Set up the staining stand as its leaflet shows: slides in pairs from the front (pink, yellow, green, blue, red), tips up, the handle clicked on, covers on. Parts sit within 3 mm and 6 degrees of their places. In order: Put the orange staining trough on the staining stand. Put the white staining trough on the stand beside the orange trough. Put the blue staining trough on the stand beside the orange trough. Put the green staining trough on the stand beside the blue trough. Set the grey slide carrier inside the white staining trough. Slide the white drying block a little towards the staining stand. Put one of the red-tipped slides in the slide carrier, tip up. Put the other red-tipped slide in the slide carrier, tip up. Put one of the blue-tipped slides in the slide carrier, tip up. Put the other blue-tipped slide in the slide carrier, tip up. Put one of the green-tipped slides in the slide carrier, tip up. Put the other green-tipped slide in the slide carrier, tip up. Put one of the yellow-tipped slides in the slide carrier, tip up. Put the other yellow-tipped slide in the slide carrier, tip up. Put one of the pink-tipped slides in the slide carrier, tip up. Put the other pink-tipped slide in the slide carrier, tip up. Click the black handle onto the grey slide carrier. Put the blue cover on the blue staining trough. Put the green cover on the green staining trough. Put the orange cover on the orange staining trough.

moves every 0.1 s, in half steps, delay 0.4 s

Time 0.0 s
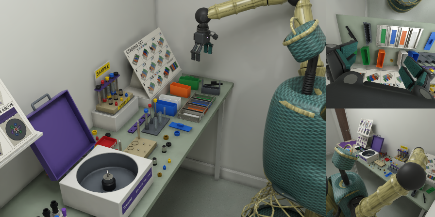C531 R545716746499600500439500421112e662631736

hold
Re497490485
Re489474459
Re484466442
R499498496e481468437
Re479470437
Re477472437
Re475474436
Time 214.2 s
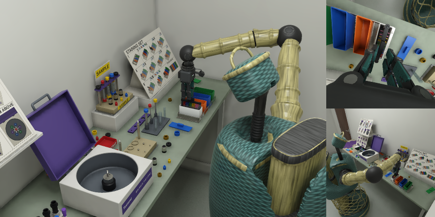C531 R522746696499600499457499410026e639665680

R478548441e459494500
R487556463e468504506
R493556482500500500503e475510512
R498554491e481514513
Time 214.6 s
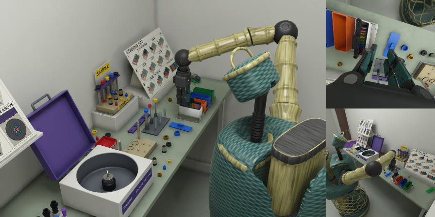C531 R516747678500600500454500411030e632659677

R499546496
R500526498
R500508500
hold
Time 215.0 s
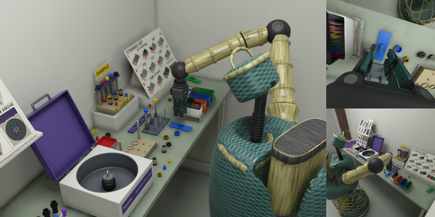C531 R512759669500600501453501412032e624658678

hold
R500498500
hold
hold
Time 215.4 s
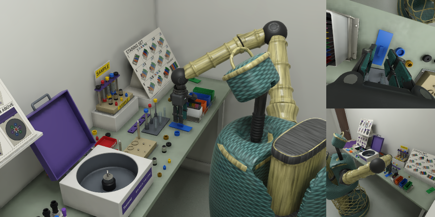C531 R512766668500600500453500412033e621660679

hold
R500518500
R500538500500502500500
R500542500
R500534498e490516512
R501520496e496512509
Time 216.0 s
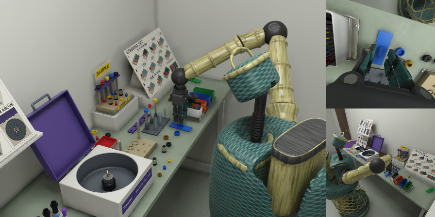C531 R512765669500600500453500412033e622660679

hold
hold
R500498500500500500484
R500500500
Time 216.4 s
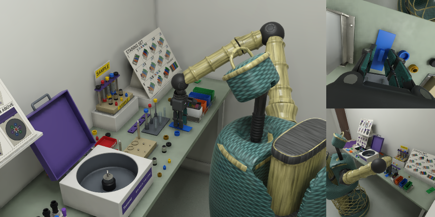C531 R512774668500600500452500412033e619662681

hold
hold
R500500500500500500491
R500500500
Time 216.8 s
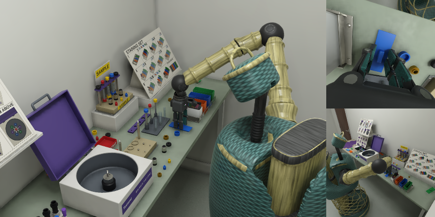C531 R512774668500600500452500412032e619663681

hold
hold
R500500500500500500495
hold
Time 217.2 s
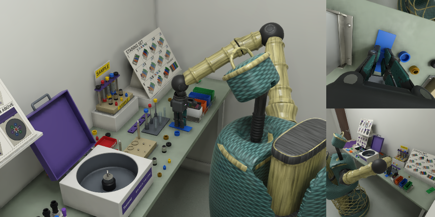C531 R512775668500600500452500412011e619663681

hold
hold
R498466498
R498430500
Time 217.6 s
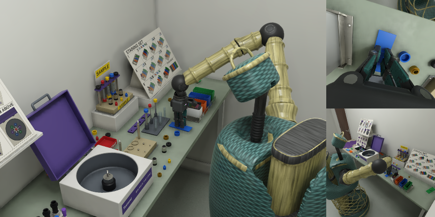C531 R512775669500600500452500412011e619663681

R500404500e532474480
R500396500e534478480
R503394507e533476478
R507398516e532480480
R519416540498500500500e542498492
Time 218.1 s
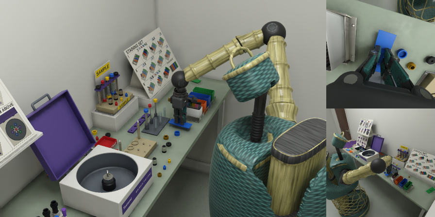C531 R512767669500600500452500412011e621660679

R532440569494498499500
R543470587494498501500
R545492594494498501500e549538519
R547500594496498499500e543542520
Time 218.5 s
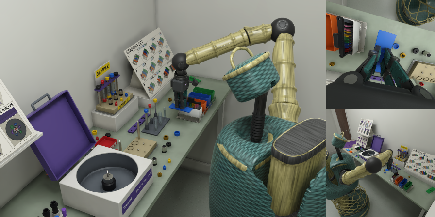C531 R513744670500600500452500412011e629655674

R547504596496498499500e537540517
R547502594496496499500e532534514
R547500596496496499500e528532513
R547504594496498499500e524532515
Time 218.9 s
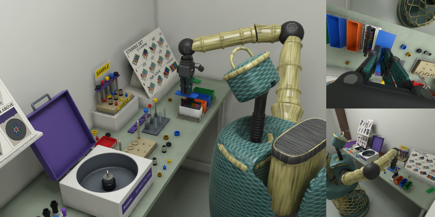C531 R522735688499600495453495412011e641661677

R545510588496498499500e518530514
R534526569498498500500e510526512
R522544547e506526513
R510556524
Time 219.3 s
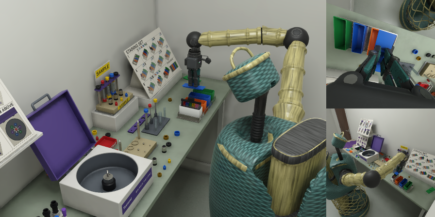C531 R533735709499600491456491411011e648669680

R504560509500500500500
R500556500
R500548498
R500528498
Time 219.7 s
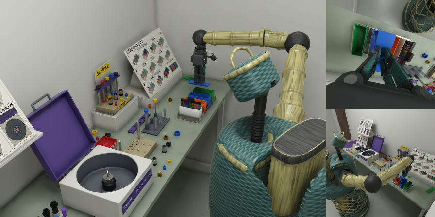C531 R541741725499599488457489411011e651676683

hold
hold
hold
hold
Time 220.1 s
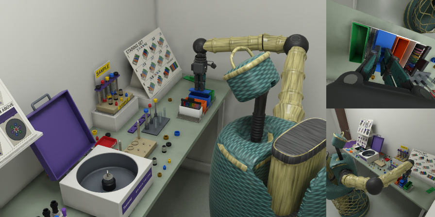C531 R541754726499599488457489411011e651679685

hold
R498500500
R498506500e501510504
R500510500502498500500
R500512500
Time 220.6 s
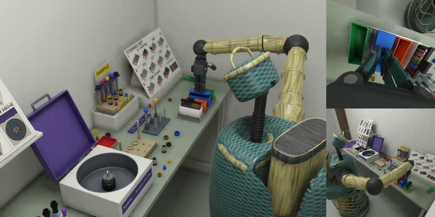C531 R542755726499599488457489411011e651680685

R498508500
R498504500
R499502504
R500504502504500499500
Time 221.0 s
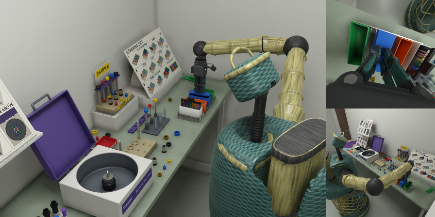C531 R542756726499599489457489410011e652681686

R498506498510500500500
R499504494514500501500
R500504492514500499500
R499504494511500498500
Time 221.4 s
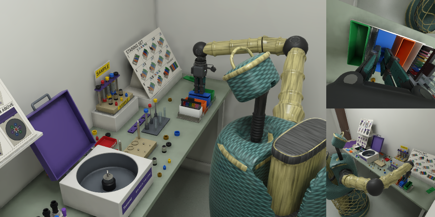C531 R541758727499599489457490410011e651681686

R498504498
R500502500502500500511
hold
hold
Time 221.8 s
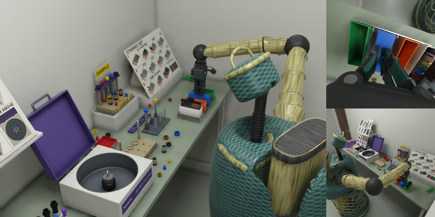C531 R541759726499600498457498410011e652680685

hold
hold
hold
R499466504
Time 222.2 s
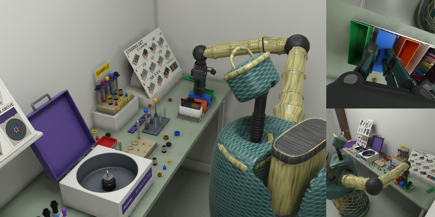C531 R541760726500600501457501410022e652679685

R499434516e498484491
R495434548500506500500e482486499
R491454580500510500503e464492507
R490484598500510500500e452500515
R491506604500510498500e445510520
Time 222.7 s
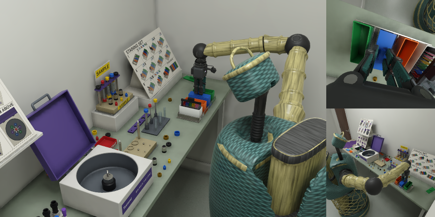C531 R541755727499600501457500410022e652678684

R490514606500510498500e441516522
R490516608502510500503e437520523
R492516608502512500500e435522522
R492516606502512500500e430528524
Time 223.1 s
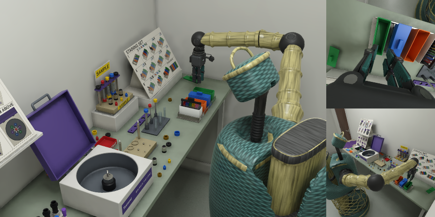C531 R540747745499600500451500413025e646677685

R488516606502510500500e422534524
R488518606502510498503e413540520
R490518606502510498500e403550520
R491518600502510500500e399560520
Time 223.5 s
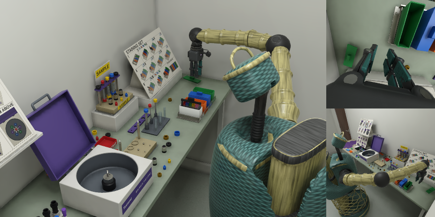C531 R538750769500600499444499417028e631681691

R492530584504510499500e408564515
R494544562504508499500
R495550538
R497548518
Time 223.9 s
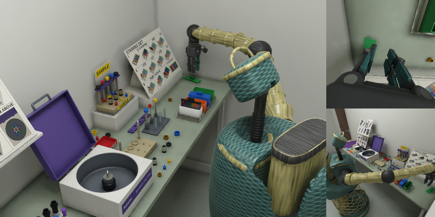C531 R537754792500600498438499422031e611691696

R499530504
hold
hold
hold
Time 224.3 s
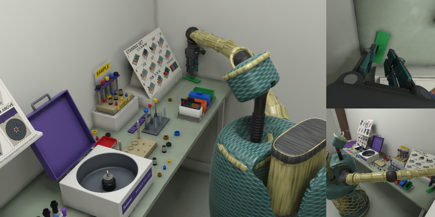C531 R536763804500600499435499424031e595704699

R500518500
R500536500
R500542500
R500534500500502500500
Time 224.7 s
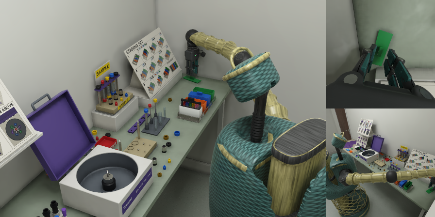C531 R536765804500600500435500424031e594706700

R500516498
R498502498
hold
R498498500500500500485
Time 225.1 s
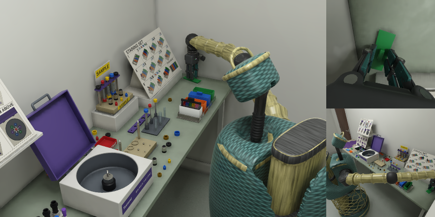C531 R536773805500600500434500425031e595708700

R500500500
hold
hold
R498498498500500500492
hold
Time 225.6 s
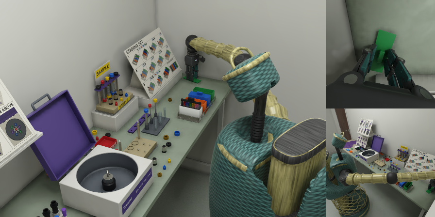C531 R536774805500600500434500425031e595709700

R500498498500500500495
hold
hold
hold
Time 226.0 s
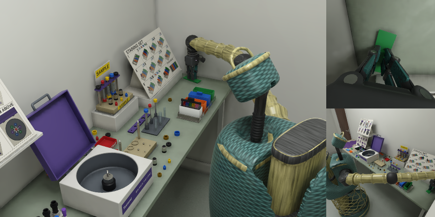C531 R536775805500600500434500425011e595709700

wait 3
R499464494
R501430482500498500500
R508416455500494500500e556436492
R515428430498490502500
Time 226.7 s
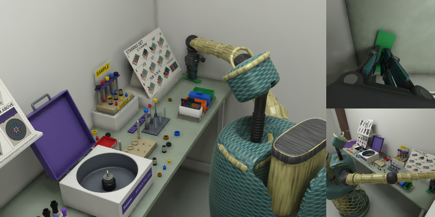C531 R536775805500600500434500425011e595709700

R521448412493488503500
R521462398492488500500
R520468394492488500500e597458480
R522470392494486501500
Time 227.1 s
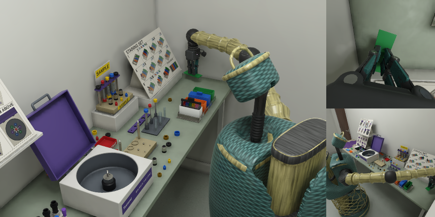C531 R537761798500600500436500423011e601700699

R522472394491486502500
R522470394492486500500
R520472394492488500500e573486479
R520476396492488500500e571496481
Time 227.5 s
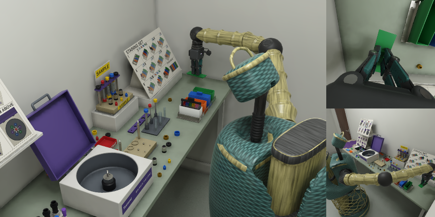C531 R541753776499600496444497417011e624687694

R518498416494488501500
R514522435494490501500
R507540461
R503544484
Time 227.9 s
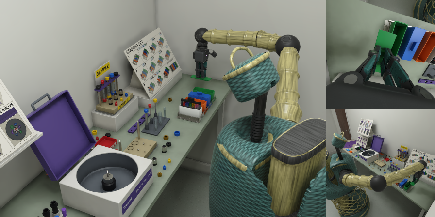C531 R546747753499600493452493412011e642681689

R499530496
hold
hold
hold
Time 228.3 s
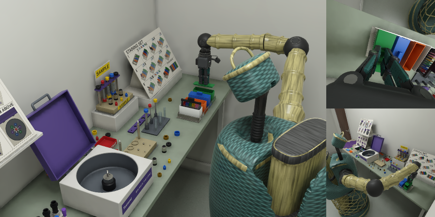C531 R548752741498599490458490410011e652682686

hold
R500504498
R500508498
R500510500
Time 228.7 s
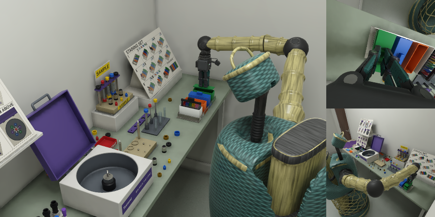C531 R548755741498599489457490410011e652683687

R498508500e501510504
R498506500
R500506502
R498502502502500500500
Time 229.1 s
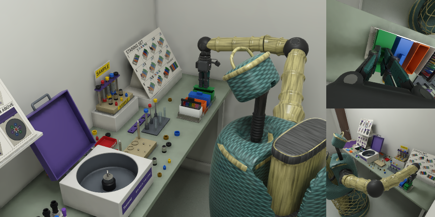C531 R549756741498599489457490410011e652684687

R498502500508500500500
R499504496513500498500
R499506494514500499500
R499506494512500500500
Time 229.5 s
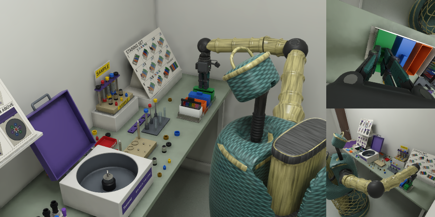C531 R548758741499599489457490410011e652685688

R501504494508500500500
R500502498502500498511
hold
hold
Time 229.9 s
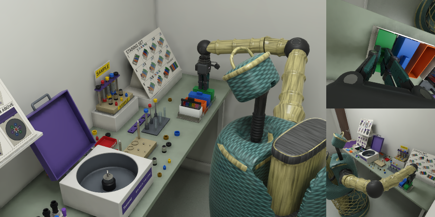C531 R548759741499600498457498410011e653684687

hold
hold
hold
R498464498
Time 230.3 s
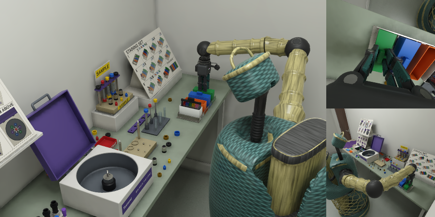C531 R548760741500600500457500410022e654683686

R491432492
R465432467501496504500e489476492
R437450443501492506500e478480496
R423466431499492508500e468476498
R420472426497492507500e462474497
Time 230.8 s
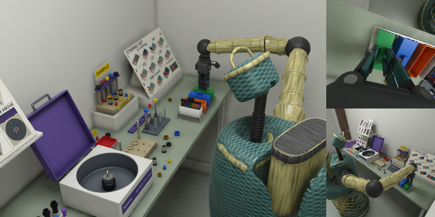C531 R548755741500600500457500410022e654682686

R420472426499492508500e460476499
R418474426499492508503e458478498
R420476428497492507503e454476497
R420476428499490508500e452476497
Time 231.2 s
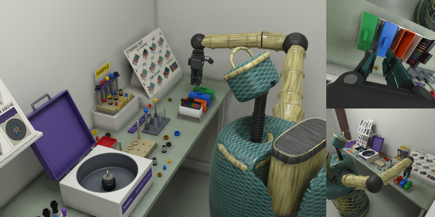C531 R537745730496600500461498408022e650677684

R418472430498490510500e450478497
R415474431498492510500e446480496
R415474433498490510500e444482496
R414474435498488512500e444484496
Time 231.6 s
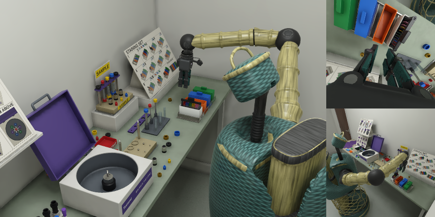C531 R517739712490599498468495405025e640671684

R412472437497486514500e444486496
R410472438499484514500e444490496
R407474440501482514500e442494497
R407474442501482516500e442496497
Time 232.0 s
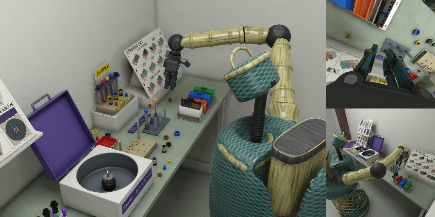C531 R498733697484599497477493403025e627666682

R409472444499482516500e440498495
R409472444499482516500e436500494
R405476443499482516500e436502494
R405480442501482516503e434506496
